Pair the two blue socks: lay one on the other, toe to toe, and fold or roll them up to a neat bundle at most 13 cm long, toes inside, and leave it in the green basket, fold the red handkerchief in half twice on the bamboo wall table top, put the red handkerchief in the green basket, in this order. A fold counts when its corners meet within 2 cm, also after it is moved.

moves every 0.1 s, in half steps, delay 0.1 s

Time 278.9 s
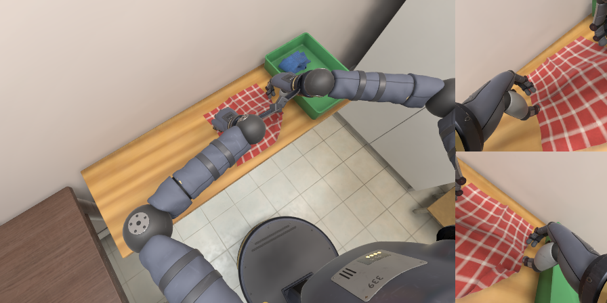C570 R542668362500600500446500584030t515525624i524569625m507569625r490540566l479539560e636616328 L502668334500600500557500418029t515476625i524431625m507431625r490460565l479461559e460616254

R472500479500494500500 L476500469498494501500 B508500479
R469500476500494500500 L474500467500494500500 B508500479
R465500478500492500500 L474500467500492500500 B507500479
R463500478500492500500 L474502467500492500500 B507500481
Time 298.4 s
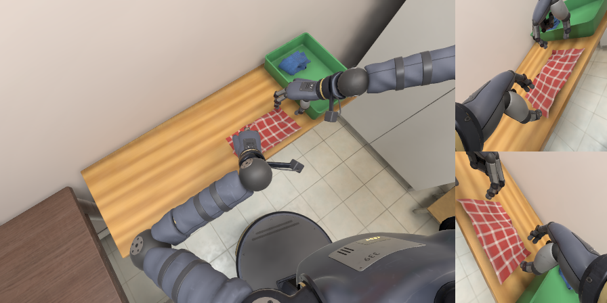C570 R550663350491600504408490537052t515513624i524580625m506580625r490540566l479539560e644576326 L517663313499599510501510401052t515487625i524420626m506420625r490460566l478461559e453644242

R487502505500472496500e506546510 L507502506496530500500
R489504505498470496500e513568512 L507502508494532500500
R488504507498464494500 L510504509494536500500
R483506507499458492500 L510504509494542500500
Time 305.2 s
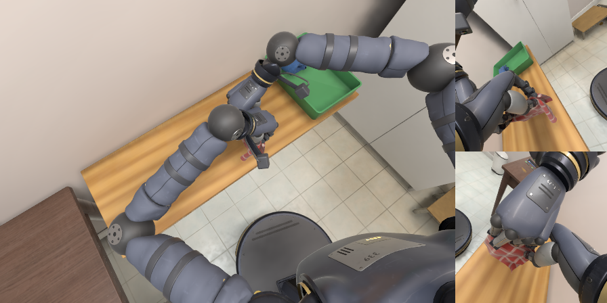C570 R510645328499600499418499443000t517537624i523553626m509552625r490543556l478542550e605590329 L521645312499600499418498443000t515461624i522445626m509448624r490457556l478458551e447625250

R467488472e473494492 L468490470
R485496489 L486496486
R497500497i500484493 L497500499
hold
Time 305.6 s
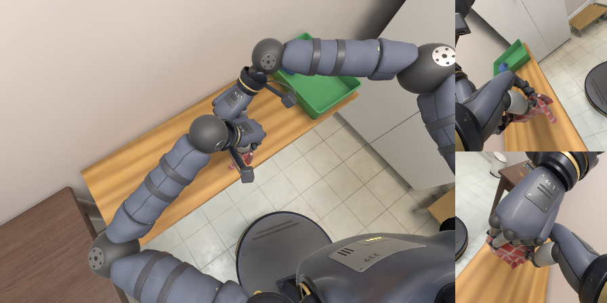C570 R502642322498600498418497443001t517537624i520553626m508552625r490543556l478542550e599588327 L513642305497600498418497443000t515461624i521446626m508448624r490457556l478458551e442622242

hold
Ri493487494m496486492
Ri493489495
Ri494487494
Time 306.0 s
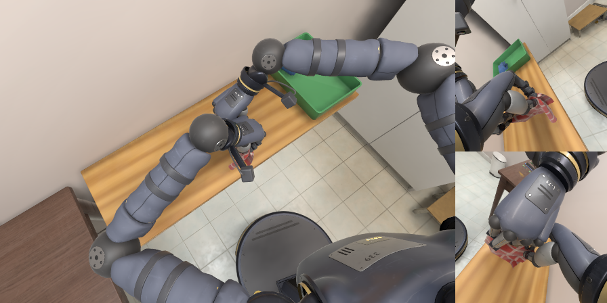C570 R502642322497600498418497443000t517536624i526551625m509552625r490543556l478542550e599589327 L513642306497600498418497443000t515461624i521445626m508448624r490457556l478458551e443622242

Rm497486493
hold
hold
hold
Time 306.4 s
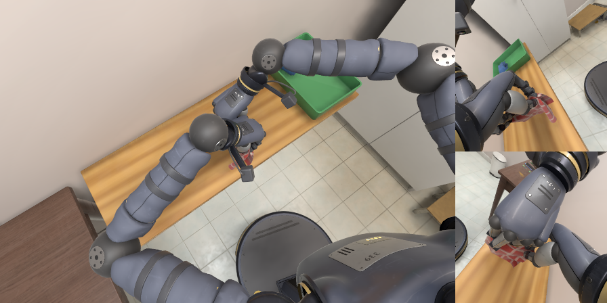C570 R502642322497600498418497443000t517536624i525551625m509552625r490543556l478542550e599589327 L513642306497600498418496443000t515461624i521445626m508448624r490457556l478458551e443622242

hold
hold
hold
hold
R503520503501500502500 L503520501
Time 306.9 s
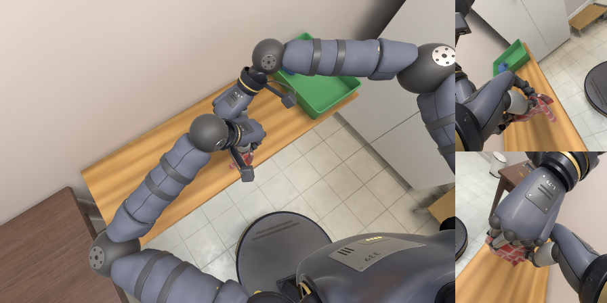C570 R502642322497600498418497443000t517536624i525551625m509552625r490543556l478542550e599589327 L513642306497600498418497443000t515461624i521445626m508448624r490457556l478458551e443622242

R509542505499500503500 L506542504499500503500
R519548514497500503500 L518546512498500505500
R529542523496500506500 L531542522496500506500
R542538528495500509500e546530512 L542538530496500506500
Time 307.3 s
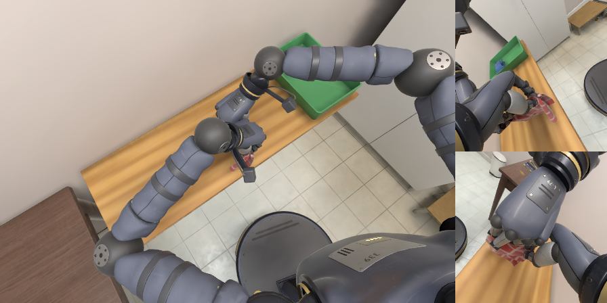C570 R504649323496600497418495443000t517536624i525551625m509552625r490543556l478542550e601594328 L515649307495600497418495443000t515461624i521445626m508448624r490457556l478458551e444625243

R550536532494500507500 L550536534496500506500
R551536535496500506500 L550536534496500506500
R549538536496500506500 L550538534495500509500
R549538536496500506500 L550538534497500508500
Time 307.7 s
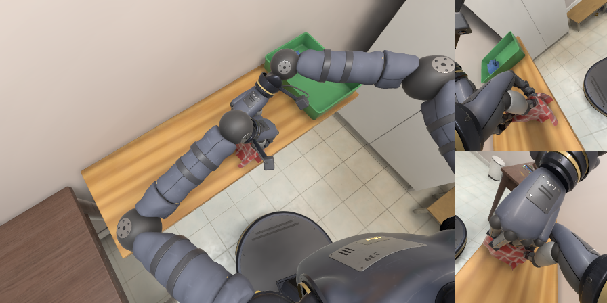C570 R514657330490599493418488443000t517536624i525551625m509552625r490543556l478542550e612601330 L525657314491599493418489443000t515461624i521445626m508448624r490457556l478458551e452630255

R551538535496500506500 L551536535496498506500
R551536535494500507500e540528499 L551536535496500506500
R550536534494500507500 L550536534496500506500
R545534531494500507500 L547532531497500508500
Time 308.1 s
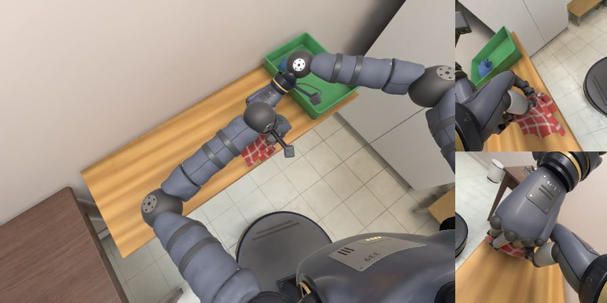C570 R525666338485598490419482444000t517536624i525551625m509552625r490543556l478542550e621609331 L536666321485598489419482444000t515461624i521445626m508448624r490457556l478458551e463633266

R542530530495500509500 L542530530497500508500
R539526527497498508500 L539526527496500506500
R537524526498500505500 L536524524496500506500
R533522523495500504500 L535520522496500506500
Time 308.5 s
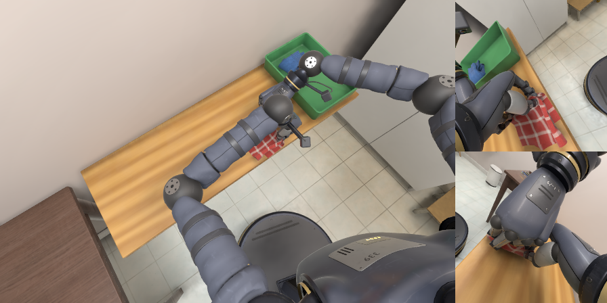C570 R534673344479597486421475444000t517536624i525551625m509552625r490543556l478542550e628616329 L545673328480597486420475445000t515460624i521445626m508448624r490457556l478458551e474634275

R530518520496500506500 L532518520496500506500
R519510514497500503500e506504498 L518510512
L506502504
hold
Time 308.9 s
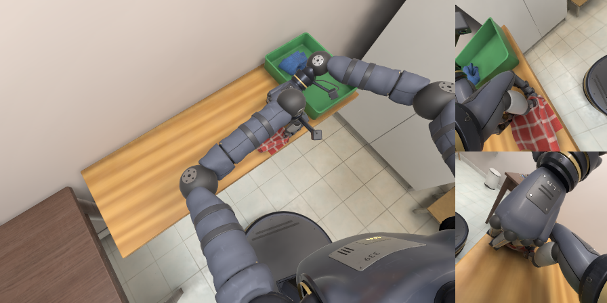C570 R540676349476596483422471445000t517536624i525551625m509552626r490543556l478542550e631619328 L552676332476595483421470446000t515460624i521445626m508448625r490457556l478458551e482634280

hold
hold
L500496500
R500500500 L500492500t502480491i500512495m497508495r500500501l500500501
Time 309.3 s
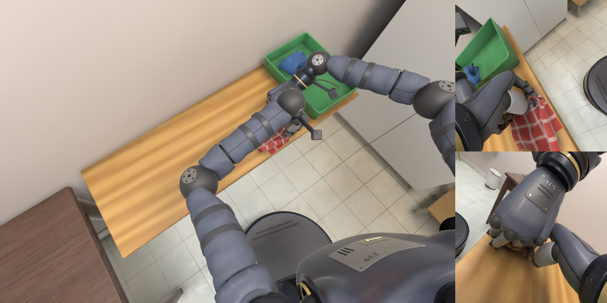C570 R540676348476596483422471445000t517536624i525551625m509552626r490543556l478542550e630619328 L551676332476596483421471446000t515460624i521445626m508448625r490457556l478458551e482634279

Lt501497498i502497500m498497499r500502503l501502503
L502494499502500499500t500512501i502488500m499486501r500502507l501503505
L503478497507500491500t500516501i500485499m499483501r500501505l501502506
L501460493514498481500t500517501i500488499m499486501r500500503
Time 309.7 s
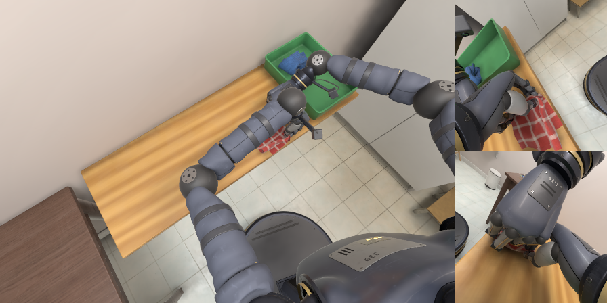C570 R540676349476596483422471445000t517536624i525551625m509552626r490543556l478542550e630619328 L552675332476596484421471445004t515462623i524442626m507443624r490459560l479461554e482634280

L490454485517496478500t500507500m500495500r500500502l500499503
L476456477517492478500i500499500r500500502l500500502
L461464468517484478500r500500502
L450472462518476480500
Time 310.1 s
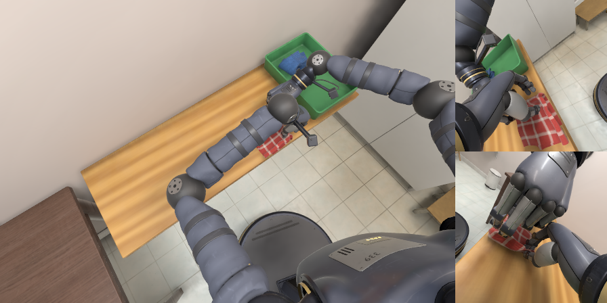C570 R540676349476596483422471445000t517536624i525551625m509552626r490543556l478542550e630619328 L550666330492600495420490440031t515476624i524430625m506430625r490459564l479461559e473636273

L440474459518474480500r500501501
L437476461520474479500e429508406
L437482472520474481500
L438490484519474484500
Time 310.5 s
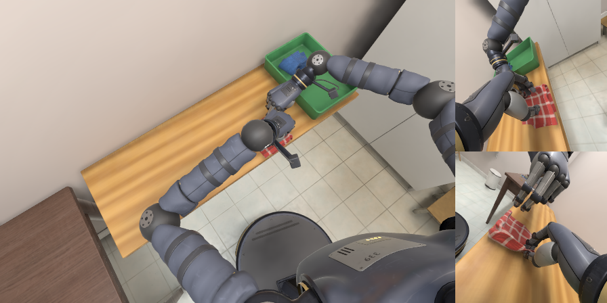C570 R540676349476596483422471445000t517536624i525551625m509552626r490543556l478542550e630619328 L538660322507599510433512427030t515476624i523431625m507430625r490460566l479461560e457639254

L446500500522474485500
L453506513525474488500
L453512523526474489500
L452516530524474490500
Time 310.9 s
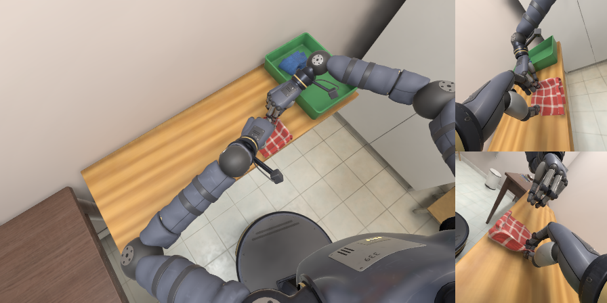C570 R540676348476596483422471445000t517536624i525551625m509552626r490543556l478542550e630619328 L526659322515595529451532419030t515476624i523431625m507430625r490460566l479461560e450642236

L451518533523474488500
L453518532525474488500
L457518528526474489500
L463518526524476490500
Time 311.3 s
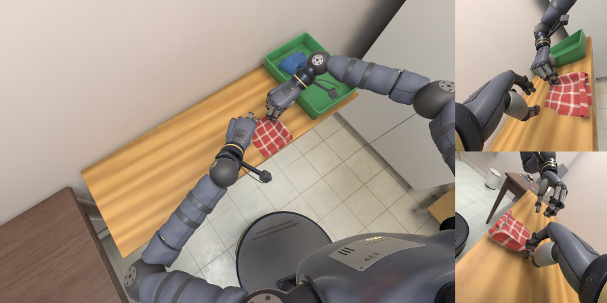C570 R540676349476596483422471445000t517536624i525551625m509552626r490543556l478542550e630619328 L515662330516586549471551419030t515476624i523431625m507430625r490460566l479461560e452649225

L467524531521482494500
L471532535516488498500
L475536538514492498500
L481538538516494498500
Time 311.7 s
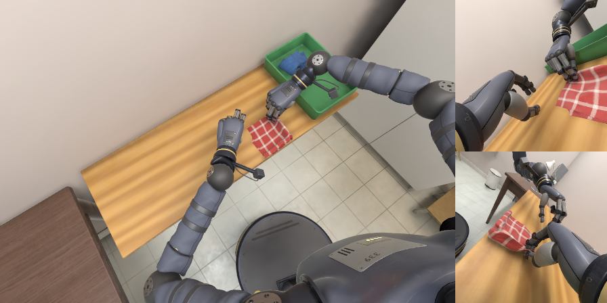C570 R540676348476596483422471445000t517536624i525551625m509552626r490543556l478542550e630619328 L508667337512576563485565425030t515476624i523431625m507430625r490460566l479461560e460659219

L484536535516494498500
L485532528512494497500
L492518516
L498506505502498499500
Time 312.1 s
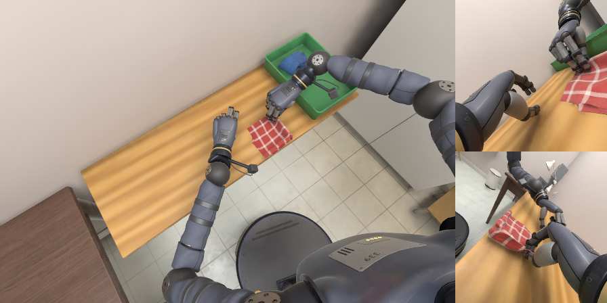C570 R540676348476596483422471445000t517536624i525551625m509552626r490543556l478542550e630619328 L504675345511569572490573432030t515476624i523431625m507430625r490460566l479461560e470666219

hold
hold
R503500501499496503500
R506502504496490506500
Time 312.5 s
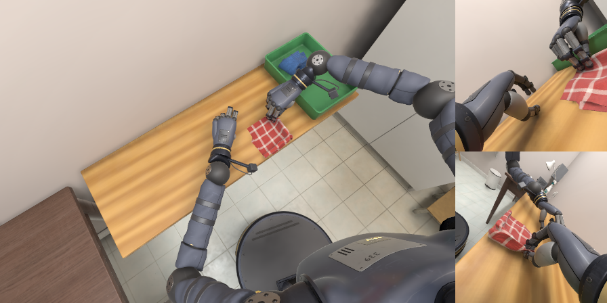C570 R540676348476596483422471445000t517536624i525551625m509552626r490543556l478542550e630619328 L503675346511568572491573432030t515476624i523431625m507430625r490460566l479461560e471667219

R507504506496488506500
R507504506495490504500
R507502506497490503500
R509502507499488503500
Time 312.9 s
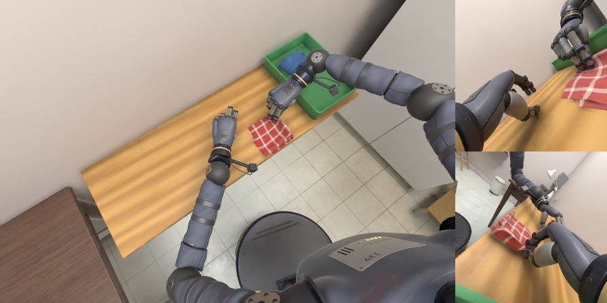C570 R541677349474594478427466441000t517536624i525551625m509552626r490543556l478542550e627621328 L503675346510568572491573432030t515476624i523431625m507430625r490460566l479461560e471667219

R509504507498488501500
R507506506498488501500
hold
hold
